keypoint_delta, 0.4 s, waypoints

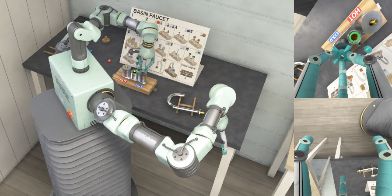R 299 1098 882, 0 100 0, -52 0 85, 142, tips 0 -82 147, 71 41 147, -71 41 147. L 27 1237 1473, -10 99 -3, -74 -5 67, 14, tips 0 16 147, 16 -12 146, -8 -5 144. Base. Camera 2205, 2 71 71, 100 -3 0

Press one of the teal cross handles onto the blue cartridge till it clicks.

R500500500500500500500500500t500500500 L500507500510501491490499509t501481490i479522483m508503496 B500500500
